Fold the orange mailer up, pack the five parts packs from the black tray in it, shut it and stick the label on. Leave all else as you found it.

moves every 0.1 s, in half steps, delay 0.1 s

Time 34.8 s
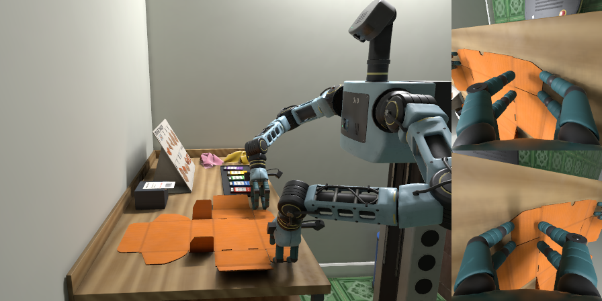C512 R527610541504584446505446416036t518473631i519525631m481525631r481473631e568544630 L532610461497584554505554416036t519527631i519475631m481475631r481527631e603552400

R504486494r500502500 L502486506t500497499r500497500
R504482496t500502500r500504500 L500480506t500496499
R504476494t500504500 L500476506r500496500
R503472492t500505499 L501474510t500495499
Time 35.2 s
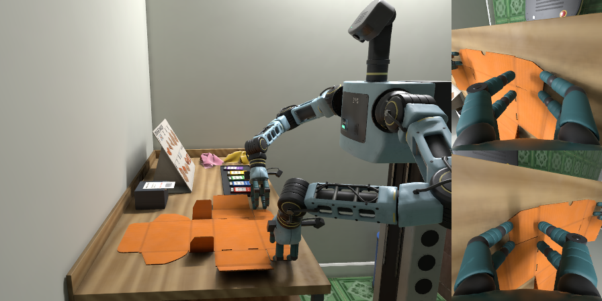C512 R527609540504584446505446416038t518471632i519525631m481525631r481471632e568543630 L532609461497584554506554416037t519528631i519475631m481475631r481528631e603551400

R503470488r500506499 L501472512r500495499
R503470484t500506499 L501470516t500494499
R503468480r500507499 L501468520r500494499
R504466474t500507499r500508499 L502466526
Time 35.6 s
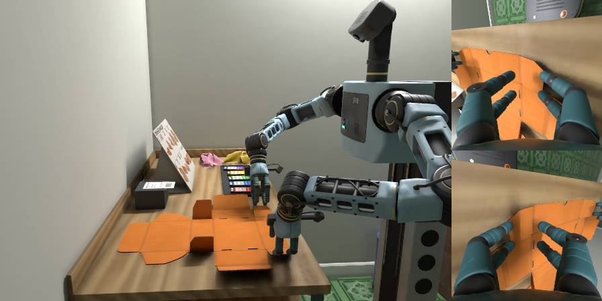C512 R527605539504585447505447416037t518472632i519525631m481525631r481472632e567542631 L532605462496584553506553416037t519527631i519475631m481475631r481527631e603550399

R504466470t500507498 L500466532t500494499r500494499
R504470464t500508498 L500470536t500494499r500494499
R506474460496500500500r500508498 L500474540
R505480458r500507499 L500480540t500495500
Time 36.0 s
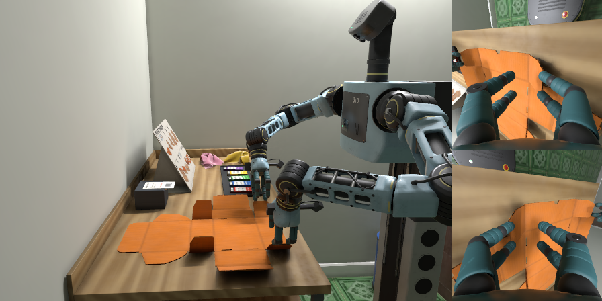C512 R527599537503585447505447415034t518474631i519525631m481525631r481474631e565541630 L532599465496585553506553415034t519525631i519475631m481475631r481525631e601550399

R505486458 L498486540t500497500
R505490458t500500501r500501501 L498490540t500500501r500500501
R506494460t500497502r500498502 L498492540t500503501r500503501
R504496470t500494502r500496502 L500496530t500505502r500505502
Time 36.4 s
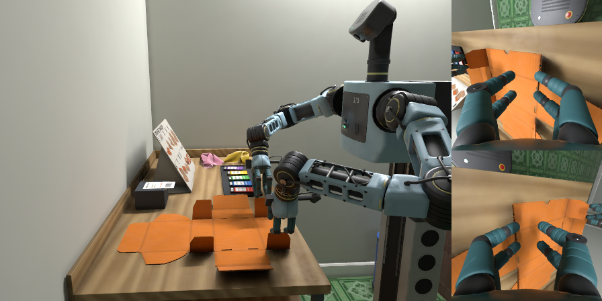C512 R528596531503584447505446416027t518482629i519525631m481525631r481482629e562542627 L532596470497584553505554416028t519519630i519475631m481475631r481519630e598552401

R503500484t500492502r500494502 L501498518t500506502r500506502
R501496510t500491502r500492502 L503496492t500507502r500507502
R500494534t501490502r500492502 L504494468t500507502r500507502
R498502560t501490502r500492502 L506502441t500507501r500507501
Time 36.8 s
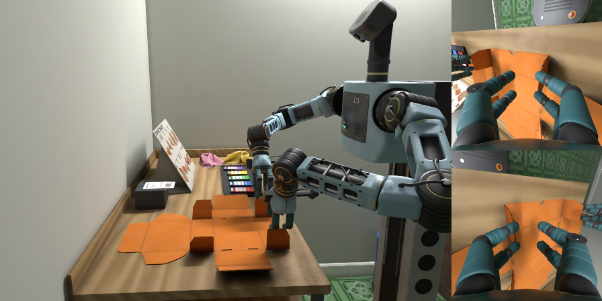C512 R528595528503584446505446416029t519480630i519525631m481525631r481480630e561542625 L531594474497584554505554416030t519521631i519475631m481475631r481521631e597554402

R499510574t500492501r500494502 L508508427t500505501r500506501
R498510562t500499500r500499500 L508510439t500501500r500501500
Rt499503499 Lt500498499r500499499
Rr500502499 L503502484r500498499
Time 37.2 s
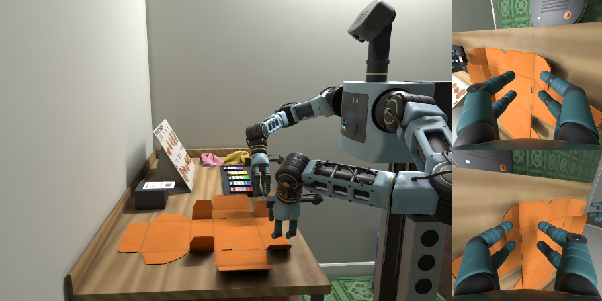C512 R527595537503584446505445416039t519470632i519525631m481525631r481473632e567540631 L532595464497584554506555416037t519528632i519475631m481475631r481528632e602548398

R500500506
Lr500499500
hold
hold
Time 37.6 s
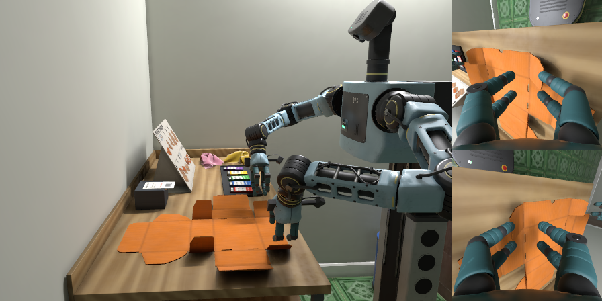C512 R527596539504584446505445416035t518474631i519525631m481525631r481474631e568540632 L532596462497584554506555416035t519525631i519475631m481475631r481526631e602547397

hold
hold
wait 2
R504532502e498504496 L502534498
R506562500 L502562500
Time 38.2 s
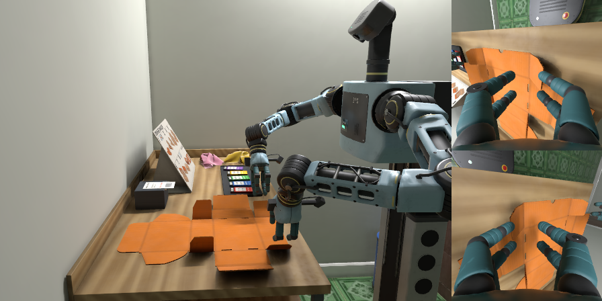C512 R527596539504584446505446416035t518474631i519525631m481525631r481475631e568540632 L532596462497584554506554416035t519525631i519475631m481475631r481526631e602547397

R507564482 L501564518500502500500
R506544460 L498544540
R506520441 L498520558
R506508434 L496508568
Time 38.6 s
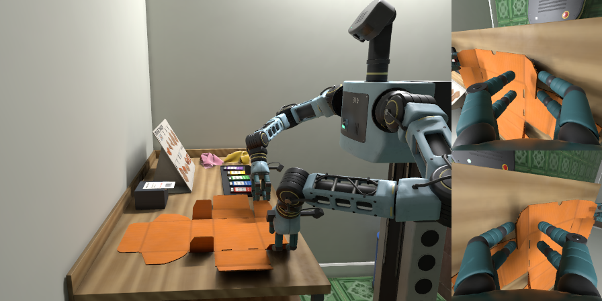C512 R527604537504584446505445416035t518474631i519525631m481525631r481474631e566543630 L532604464497584555505555416035t519525631i519475631m481475631r481526631e602551400

R508500427 L496500572
R507494425 L499494576
R507486423 L499486578
R508482427 L499482574
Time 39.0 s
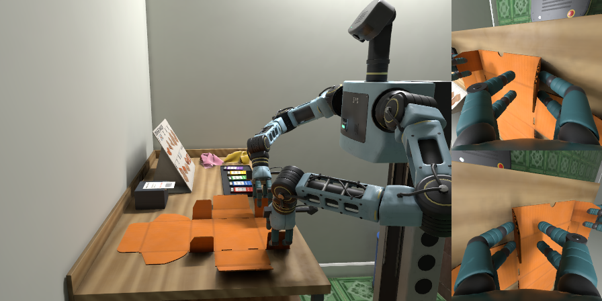C512 R528605526504584446505446416035t518474631i519525631m481525631r481474631e561546623 L531605474497584554505554416035t519526631i519475631m481475631r481526631e598558404

R507486447 L499484554
Rt500501501r500502500
R503496488t500501500 Lr500498499
hold
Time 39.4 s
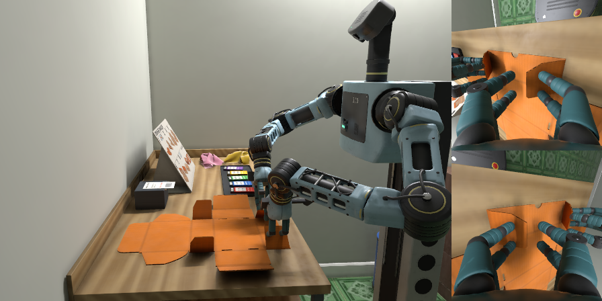C512 R529603517504584446505446416035t518474631i519525631m481525631r481473631e557548617 L531603484497584554505554416035t519526631i519475631m481475631r481527631e594562408

Rr500502500
Lr500498500
Lr500499500
Lr500500501
R501482516t500487500i500512500m500512500r500488499 L501496488498500500500
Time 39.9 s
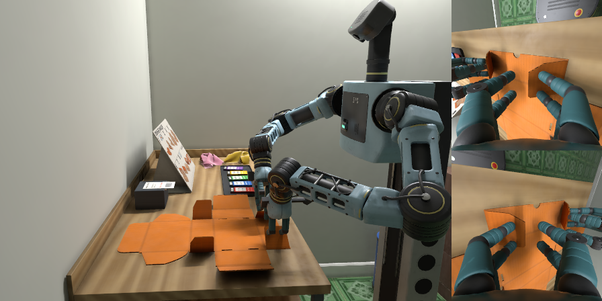C512 R529603516504584446505446416034t518475631i519525631m481525631r481475631e556548616 L531602484497584554505554416035t519526631i519475631m481475631r481525631e594562409

R499450542t500476500i500524500m500523500r500473499 L504492462496500500500
R489432551506500502500i500522500m500522500r500469498 L505492448486500499500
R476436536518500501500e482456505 L507496449472500498500
R462456504530500502500r500494500 L506502462460500498500
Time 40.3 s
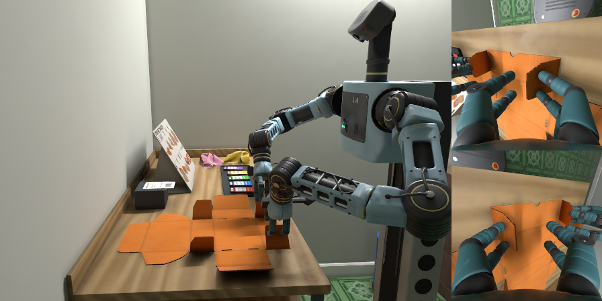C512 R528597521503584446505446416071t518455631i519542631m481542631r481455631e558545620 L531602480497585553505553415035t519526631i519475631m481475631r481525631e595560406

R448480475540500502500r500503501 L504506472454500497500
R441498456546500503500 L503508480450500497500
R441506446550500503500 L503510486450500497500
R440510442550500505500r500502500 L503512492448500497500
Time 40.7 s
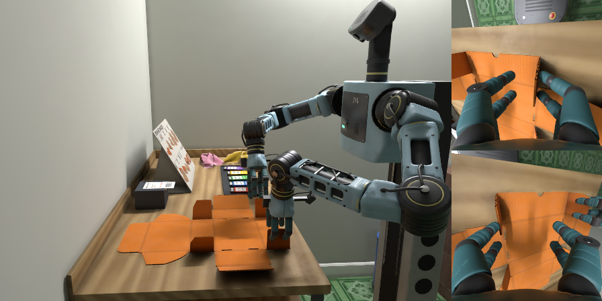C512 R521593520503592462506462408081t518451631i519548631m481548631r481449631e549540611 L532603474498594533505533406035t519526631i519475631m481475631r481525631e591558407

R442514441550500505500 L504514496448500497500
R444530441546500505500 L502512500456500499500
R449556445540500506500
R457580453528500506500
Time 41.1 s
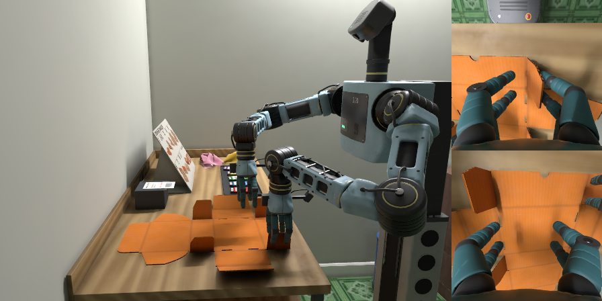C512 R512596512502599487506487401081t518451631i519548631m481548631r481451631e540537589 L532605472500600507506507400035t519525631i519475631m481475631r481525631e583561413

R470596464 L502498502494500500500
R483596479 L502498502
R491584491502500504500
R496560498
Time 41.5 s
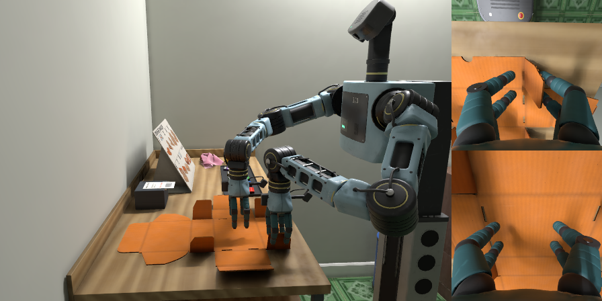C512 R506609505501600500506500400081t518451631i519548631m481548631r481451631e541540572 L532606472500600500506500400035t519525631i519475631m481475631r481525631e581562414

R500536500
hold
hold
Rt500501501i500501501m500500501r500501501
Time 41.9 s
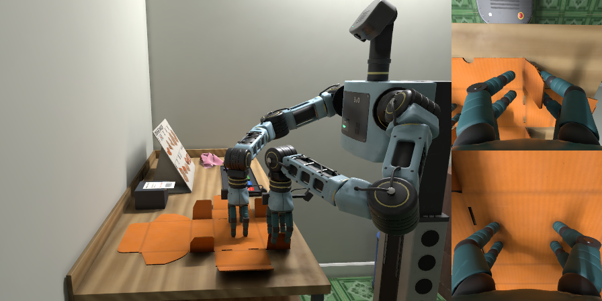C512 R505614504500600500506500400081t518451630i519548630m481549631r481451631e542543569 L532605472499600500506500400035t519525631i519475631m481475631r481525632e580561415

hold
Rr500502501
Rt501502501
hold
Rm500501501 L496500500
hold
Ri500502501r500502501 L496502500
hold
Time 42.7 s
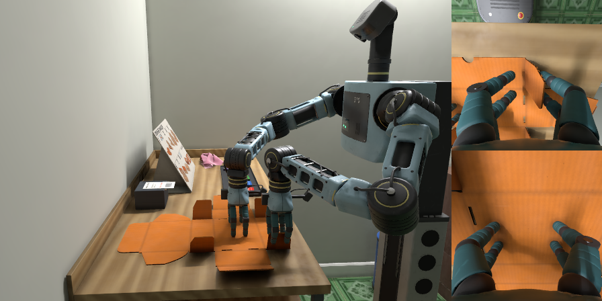C512 R505613504500600500507500400081t519451631i519548631m481548631r481451631e542543569 L532605472500600500506500400035t519525631i519475631m481475631r481525631e580562415

Rr500503500
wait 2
Lt500488501i500506502
Lt500487500i500514496
Lt500486499i500514496
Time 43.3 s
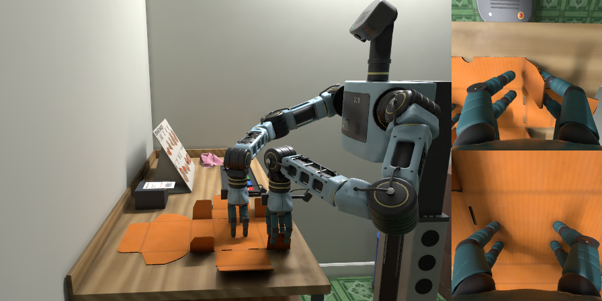C512 R505613504500600499507499400081t519451631i519549631m481549631r481452631e542543569 L532606472500600500506500400032t519524631i519475631m481475631r481525632e580562415

Lt500484497i500514496
L498500500t500484497i500513495
Lt500485496i500513494
Lt500484494i500513494
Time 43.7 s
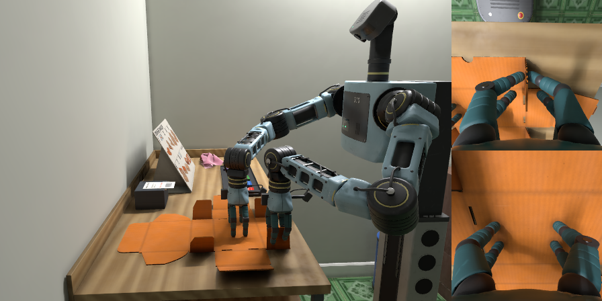C512 R505613504500600499507499400081t519451631i519549631m481549631r481452631e542543569 L532606472500600500506500400000t519506630i519490628m481475631r481525631e580562415

Rr500501501 Lt500485493
Rt500502501m500501500 Lt500486492
Lt500489491
Rt500502500 Lt500493493
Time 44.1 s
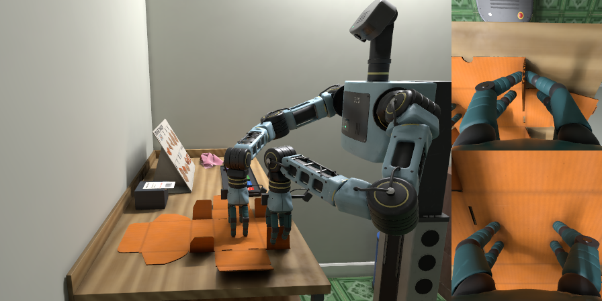C512 R505613504500600499507499400081t519451631i519548631m481549631r481452631e542543569 L532606472500600500506500400000t519502630i519489629m481475631r481525631e580562415

Rr500501500 Lt500495494
L498500500
hold
Ri500502500
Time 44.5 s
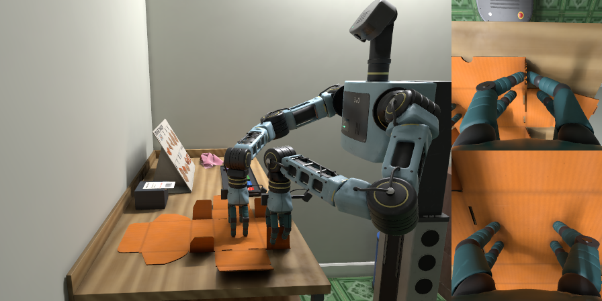C512 R505613505500600499507499400081t519451631i519549631m481549631r481452631e542543570 L532606472500600500506500400000t519505629i519491628m481475631r481525631e580562415

hold
R502526502502502500500 L498498500
Rt500502501 L494494504
L488488507
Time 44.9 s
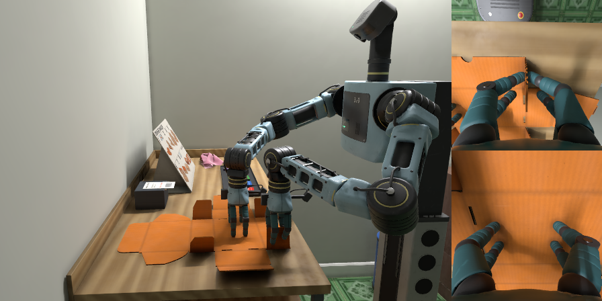C512 R505613505500600499507499400081t519451631i519549631m481549631r481452631e542543570 L532606472500600500506500400000t519506628i519492627m481475631r481525631e580562415

L478482507
L468478504
Rr500500501 L458474501
L450476499
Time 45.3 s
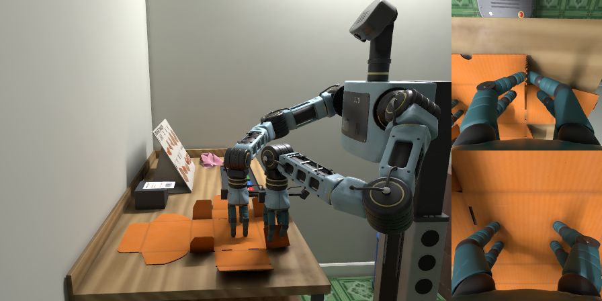C512 R505613504500600500507500400081t519451631i519549631m481549631r481452631e542543569 L529604473500600500505500400000t519506628i519492627m481475631r481525631e578562416

L442480498
L438486496
L434494496
Rm500500499 L434502496
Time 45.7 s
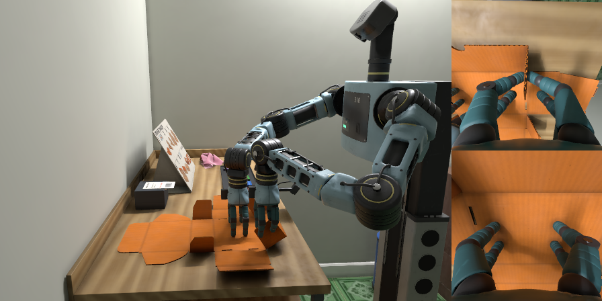C512 R505613504500600500507500400081t519451631i519548631m481549631r481452631e542543569 L522600473500600500505500400000t519506628i519492628m481475631r481525631e573561419

Rm500500499 L436510496
Rm500501500 L438518496
Rt500503500m500500501 L446524497
Ri500502501 L454526499
